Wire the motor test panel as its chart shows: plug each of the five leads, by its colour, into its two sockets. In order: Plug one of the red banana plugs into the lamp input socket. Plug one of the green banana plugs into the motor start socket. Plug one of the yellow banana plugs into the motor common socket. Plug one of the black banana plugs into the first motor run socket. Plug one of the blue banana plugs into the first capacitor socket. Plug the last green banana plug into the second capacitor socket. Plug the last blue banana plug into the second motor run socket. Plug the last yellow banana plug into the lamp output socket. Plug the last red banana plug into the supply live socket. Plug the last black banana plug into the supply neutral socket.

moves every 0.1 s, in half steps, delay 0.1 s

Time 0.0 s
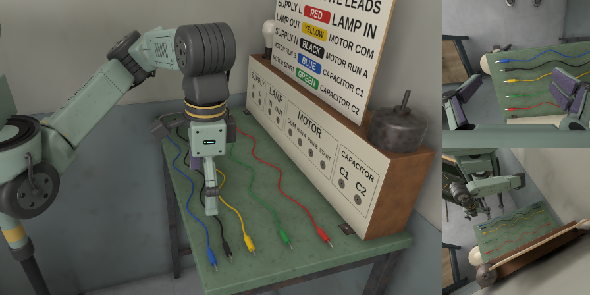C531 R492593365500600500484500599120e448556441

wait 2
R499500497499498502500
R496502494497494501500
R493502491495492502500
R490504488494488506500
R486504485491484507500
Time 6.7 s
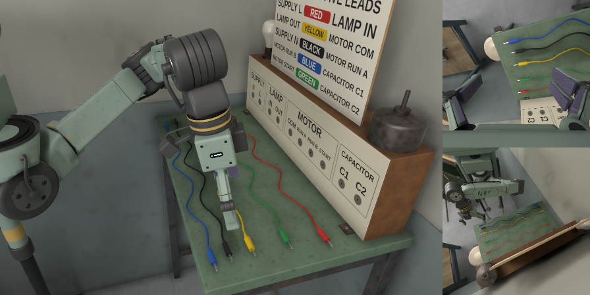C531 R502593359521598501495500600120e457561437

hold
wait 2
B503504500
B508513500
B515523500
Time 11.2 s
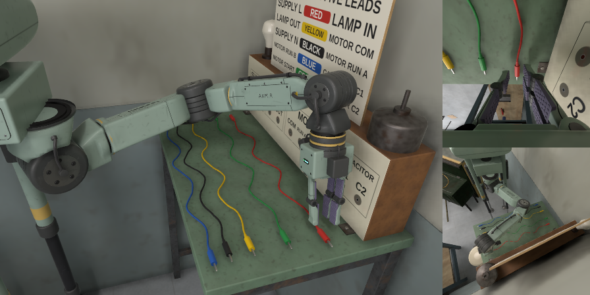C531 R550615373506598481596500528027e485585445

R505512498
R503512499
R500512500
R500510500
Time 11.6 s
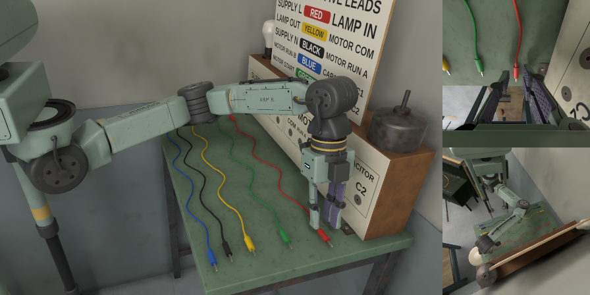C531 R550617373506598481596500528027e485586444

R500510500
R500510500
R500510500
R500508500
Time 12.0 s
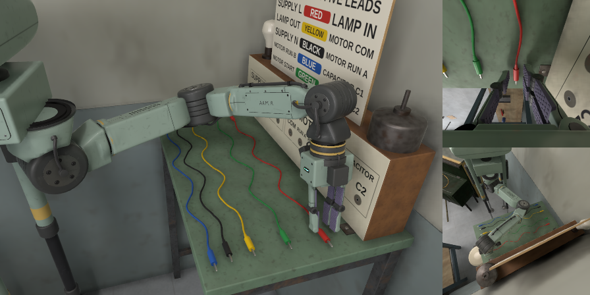C531 R550620373506598480596500528027e485587445

R500508500
R500508500
R500508500
R499508502
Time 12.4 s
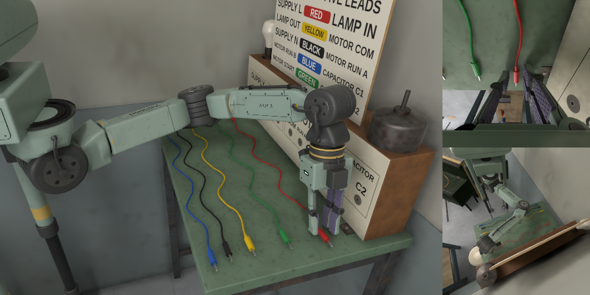C531 R550621373506598480596500528027e485588445

R499508502
R500508500
R501508498
R501510498
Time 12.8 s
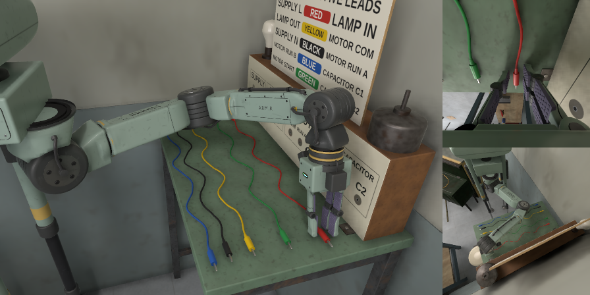C531 R550622373506598481596500528026e485589445

R500500500
hold
hold
hold
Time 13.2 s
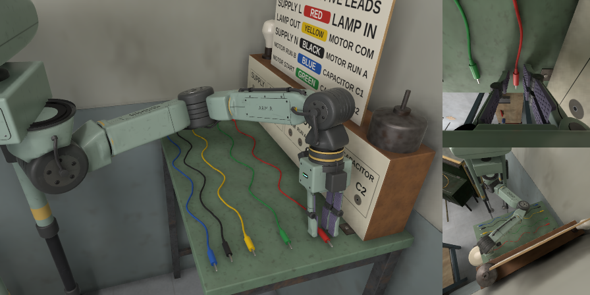C531 R550622373506598481596500528027e485589445

hold
hold
R501502498498500499473
R501504498
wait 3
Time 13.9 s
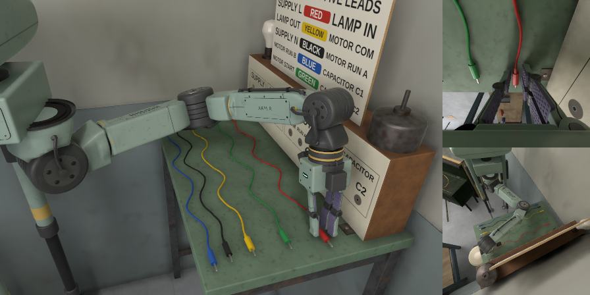C531 R551623373506598480596499528013e485590445

hold
hold
R498500499
R497482501
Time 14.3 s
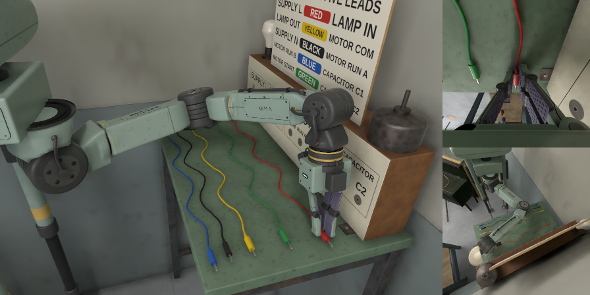C531 R551623373506598480596499528011e485590445

R497458508500496500500
R492432529500480500500
R486420552500462500500e470454530
R479424575499452502500e457452542
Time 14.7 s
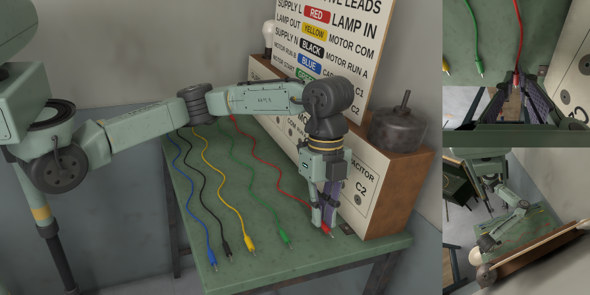C531 R549613377508598480593500537011e482584448

R473436592501448503500e446460551
R470458608499446502500e434476561
R466478619500448500500e414468569
R464490625500450500500e406468566
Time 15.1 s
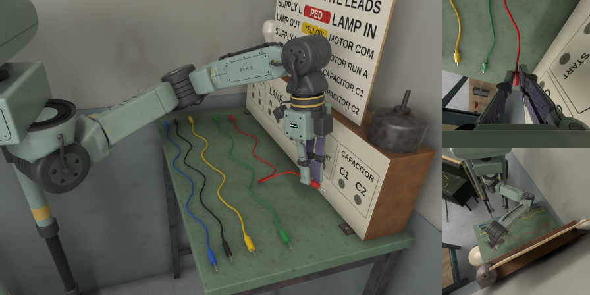C531 R544602393514598484576500564011e473578457

R464496625501452503500e410480557
R464498625501452503500e417494549
R463498627501450503500e419498543
R462496624500452500500e421496536
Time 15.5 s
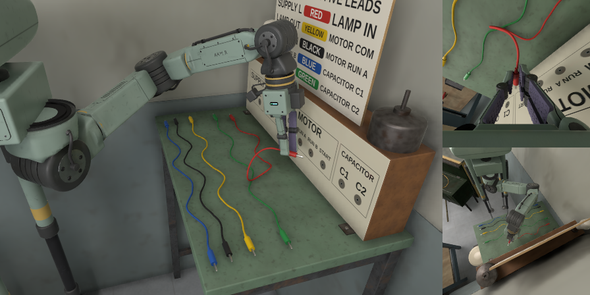C531 R536600422519598490546500589011e450574471

R461496626500450500500e421500531
R464496623500452500500e430500524
R463496627501450503500e434496519
R464496623501452503500e440494515
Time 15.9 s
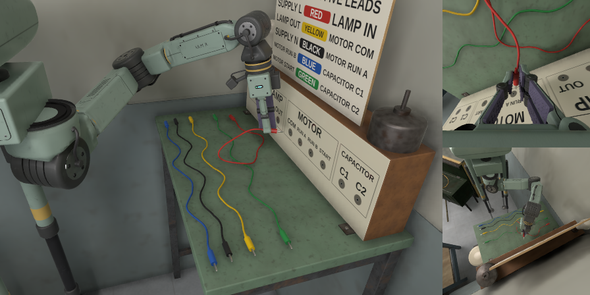C531 R529600445521598496516501599011e438575476

R466498619502452501500e447496511
R471500606502456501500e457500508
R480506584502464501500e469498504
R499520557502478501500
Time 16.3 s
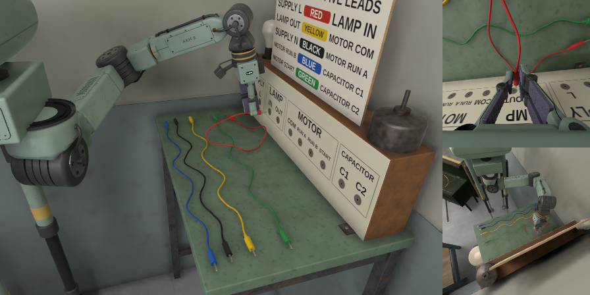C531 R521599469520598503482501598011e427574478

R515532531
R520530516
R516520508
R510508501
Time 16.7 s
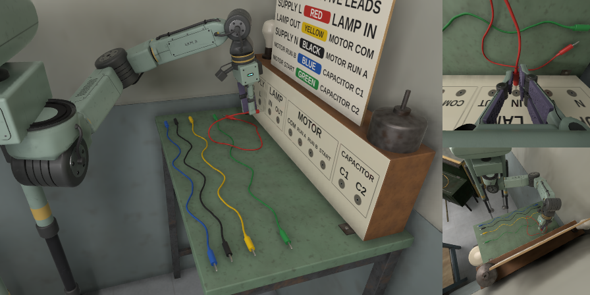C531 R523605478519598506473500596011e427576479

hold
hold
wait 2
R502500501
R508498503
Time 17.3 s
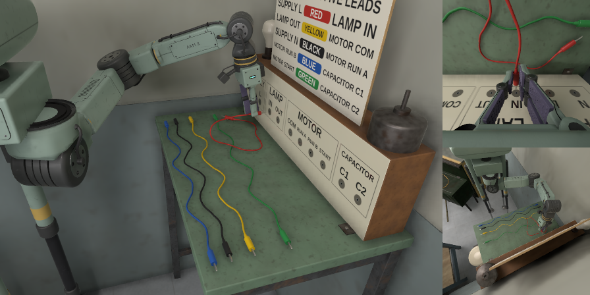C531 R524605478519598506473500596011e427577479

R511498504500498500500
R512498502
R512500502
R511500504
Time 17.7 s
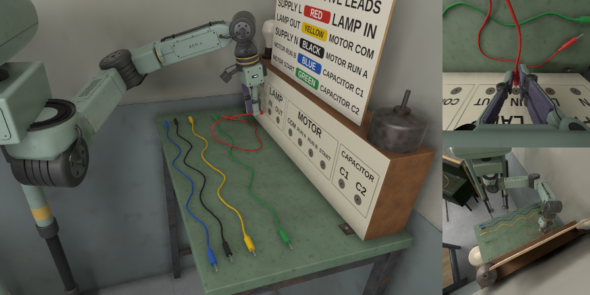C531 R526605478519598506472500596011e429576478

R511500504
R512500502
R512500502501500498500
R512500502
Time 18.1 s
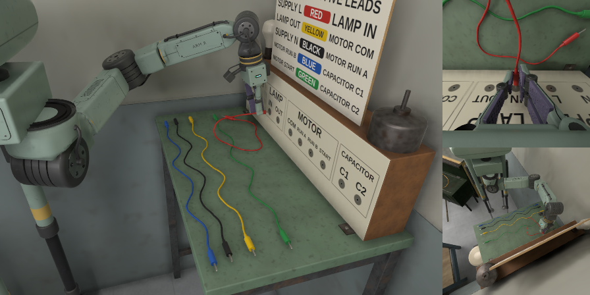C531 R528605479519598506472500596011e432576478

R514500503
R514500503
R514500503501500496500
R516502503
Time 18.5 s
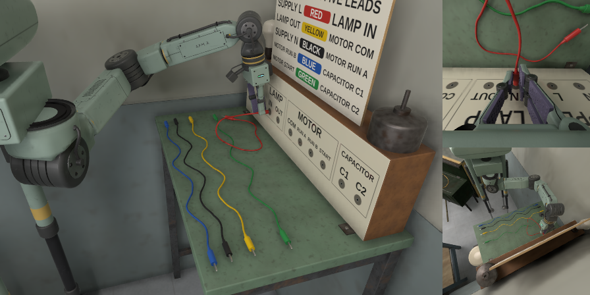C531 R530605480519598506472500596011e434576477

R520502505500500494500e503496499
R520502505e507496498
R514500503
hold
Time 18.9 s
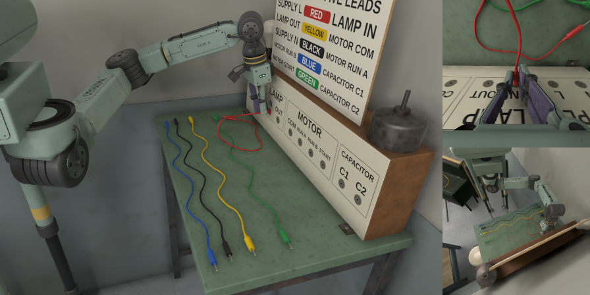C531 R531605480520598506472500596011e434576477

R510500501501500496500
R506500500501500498500
R503500499
R498500499500500500500
hold
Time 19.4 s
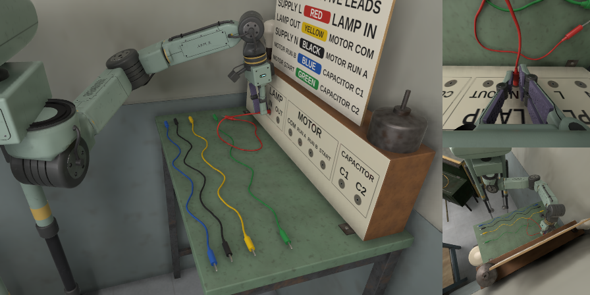C531 R531605480520598506472500596011e434576477

hold
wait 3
R498500499500500500516
hold
hold
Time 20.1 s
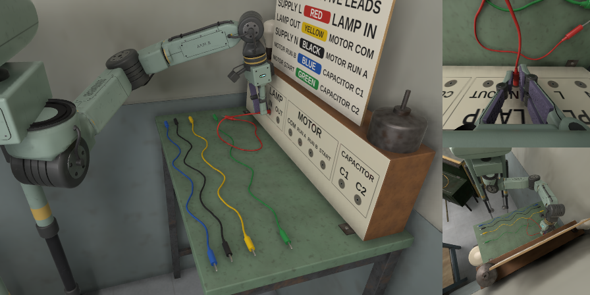C531 R531605480520598506472500596015e434576477

hold
hold
hold
R501498498
R500496500
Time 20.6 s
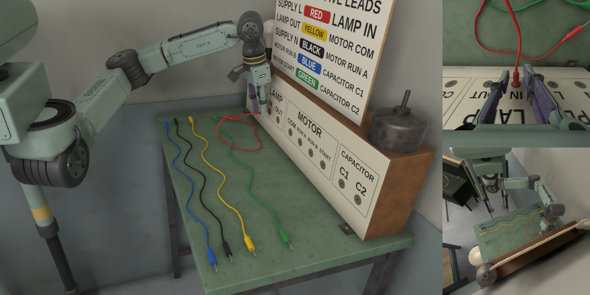C531 R531605480520598506472500596027e434576477

R495484496
R487470493
R480462472500508500500
R478466437500524500500e492484499
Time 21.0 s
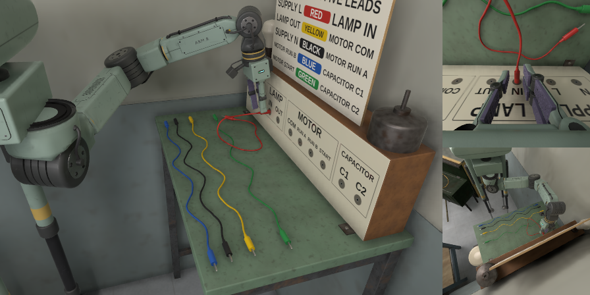C531 R529600477520598505474500596027e433574477

R484476403500538500500e494486498
R489490383499544502500
R496498375499548502500
R501504373499550502500e534508493
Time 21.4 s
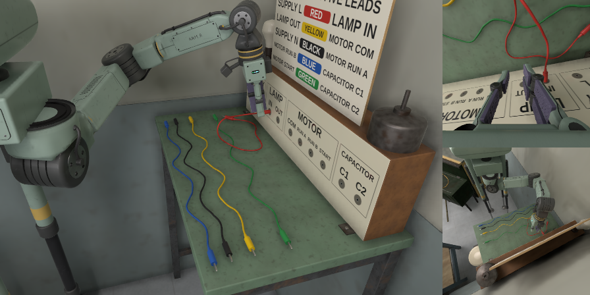C531 R526597458520598501499500600027e432572477

R506504370498550499500e542504489
R507504373498550499500e550506486
R507504373497550501500e558504480
R506506375499548502500e562500475
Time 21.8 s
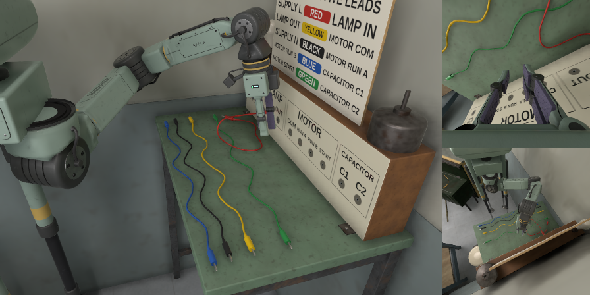C531 R527598432520598494534499594027e441573475

R506504370500550500500e568498469
R507504373498550499500e570502465
R506504375498548499500e574506460
R507506373498548499500e576502453
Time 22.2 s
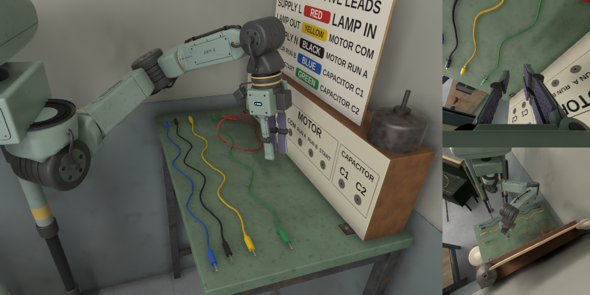C531 R529599406516598487565500576027e454573469

R507512379498550499500e573504450
R506528388498552499500e569516450
R504548406500550500500e560530458
R502564429500548500500e544542471
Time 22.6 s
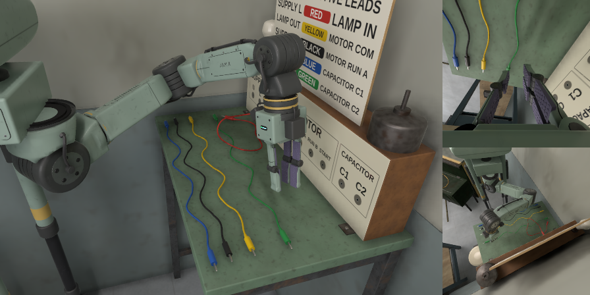C531 R531604379509598482589500545027e472576456

R501564449498540499500e533542478
R501552468498528499500e519532488
R500532483498516499500
R500512494498508499500
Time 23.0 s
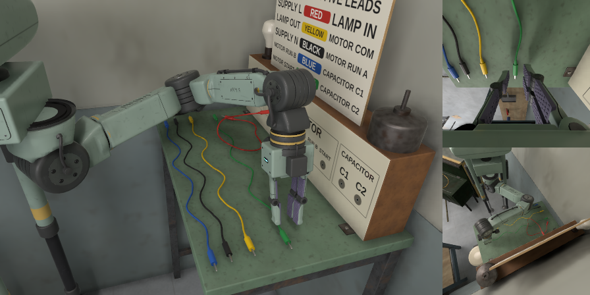C531 R531614372505598480597500525027e477582454

R500502500500502500500
hold
R500500500
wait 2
R498514499
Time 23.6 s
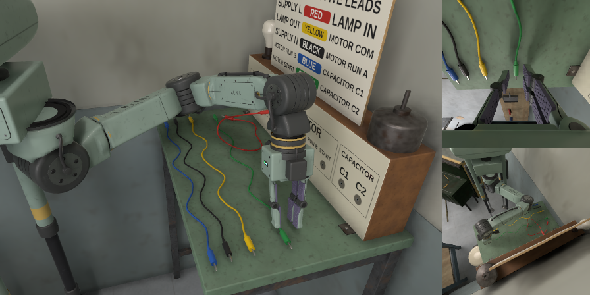C531 R531615372505598480597500523027e477583453

R498528499500498500500
R497532501
R499524502
R500520500
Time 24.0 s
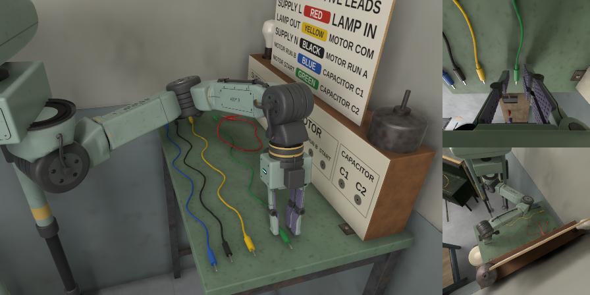C531 R530621372505598480597500524027e477586454

R500518500
hold
hold
R500504500
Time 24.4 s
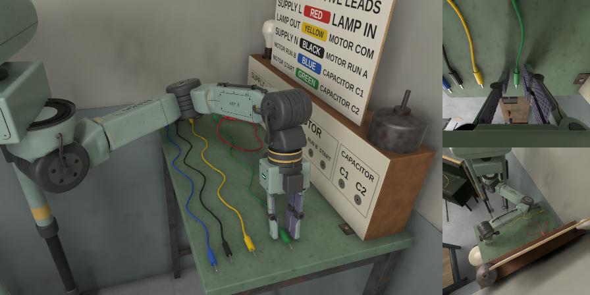C531 R530622372505598480597500524027e477588454

hold
hold
R500504500500500500473
hold
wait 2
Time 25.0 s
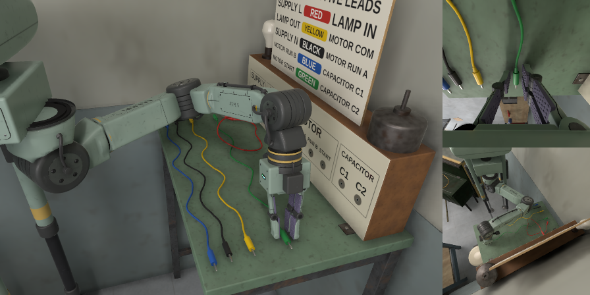C531 R531623372506598480597499524015e477588454

hold
hold
hold
hold
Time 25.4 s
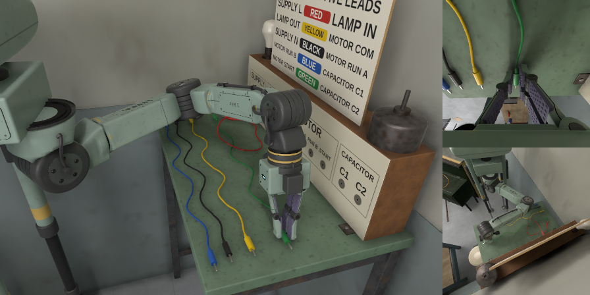C531 R531623372506598480597499524011e477588455

R499492502499498502500
R499472502
R503446510500488500500e496466499
R508424520500470500500e489448502
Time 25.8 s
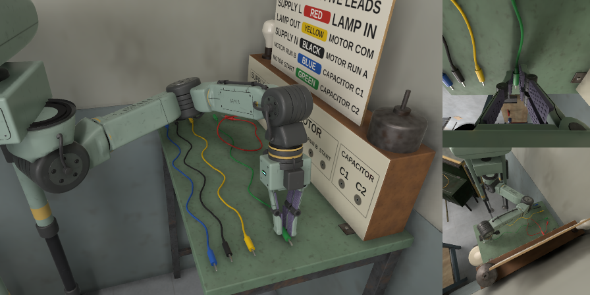C531 R531617372506598480596500527011e477585454

R511422534500456500500e480444508
R514432545500448500500e474450512
R514454545500448500500e474462514
R513470536500448500500e476470513
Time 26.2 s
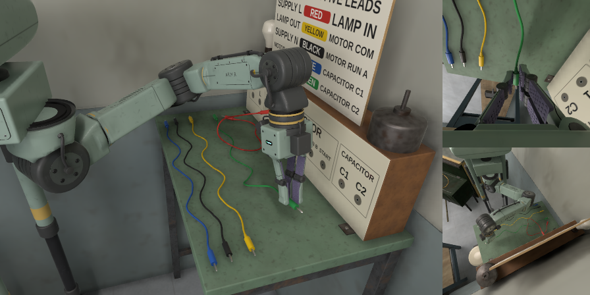C531 R533604379511598483584500555011e473576456

R511486529500448500500e483474507
R509492529500448500500e483476507
R510492531500446500500e483478507
R510492531500448500500e483476505
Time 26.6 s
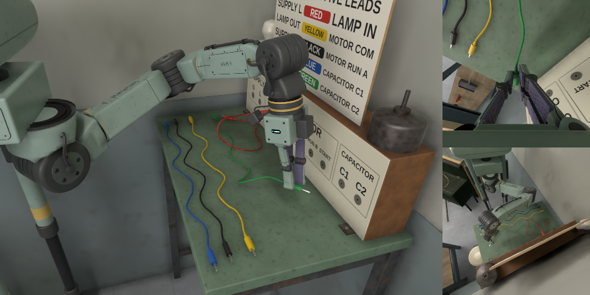C531 R535601386517598488558500582011e469571458

R511494534500448500500e483478505
R511496536500448500500e483478505
R510496538500446500500e484478503
R511496536500448500500e487478500
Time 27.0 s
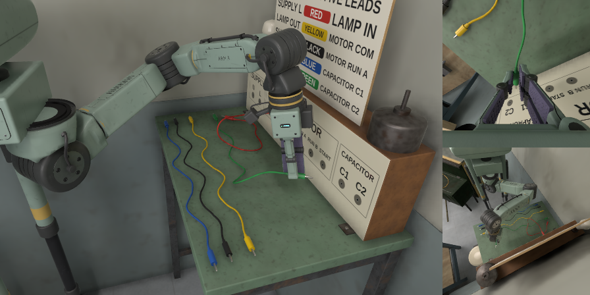C531 R537600393520598495524500597011e466566459

R511498534500448500500e491478497
R512500532500448500500e493478495
R511502527500454500500
R512504526500464500500
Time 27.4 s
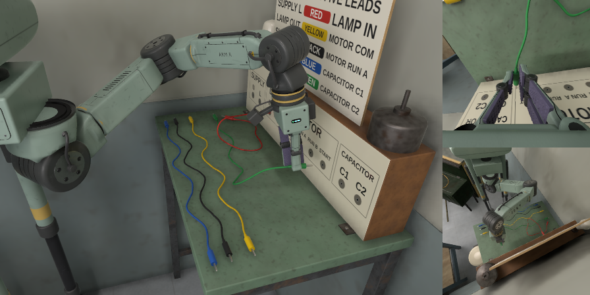C531 R539600400521598502487500599011e463562459

R518514521502476501500
R526524518
R527528514
R522522510
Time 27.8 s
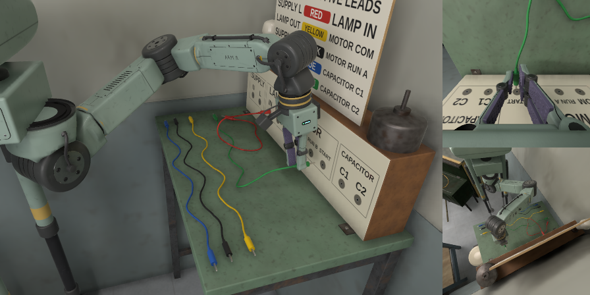C531 R544604404519598506473499596011e465563458

R513512505
hold
hold
hold
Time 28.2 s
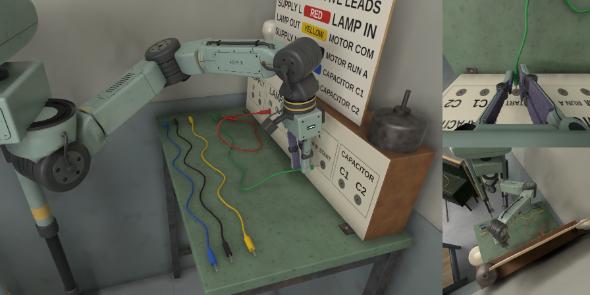C531 R546605405520598506473500596011e466564458

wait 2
R504500501498498499500
R508500503498496499500
R511500504
R512500502
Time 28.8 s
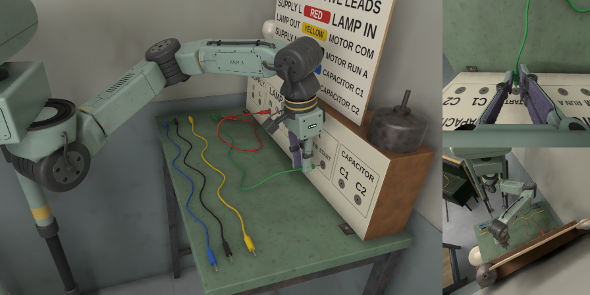C531 R547605405520598506471500596011e466564457

R512500502
R512500502
R509500503
R511500504e502492494
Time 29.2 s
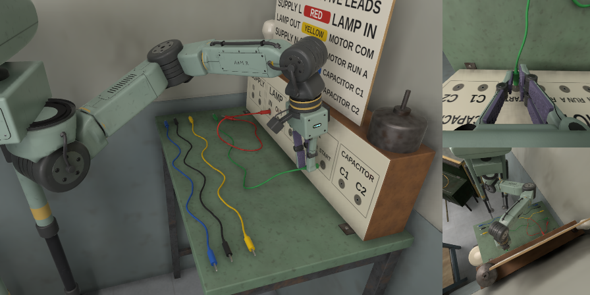C531 R549605406520598506471500596011e468564456

R513500505501500498500e502494494
R516500503
R514500503501500496500
R513500505
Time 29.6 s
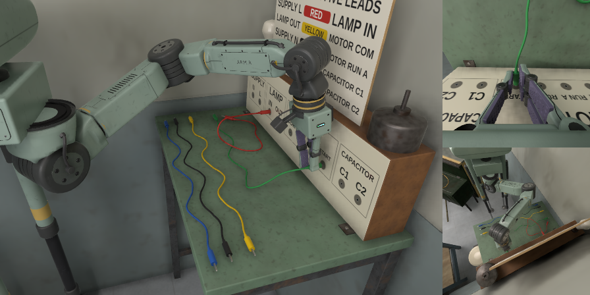C531 R551605406520598506471500596011e468564455

R517500506
R520500505502500494500
R518502504
hold
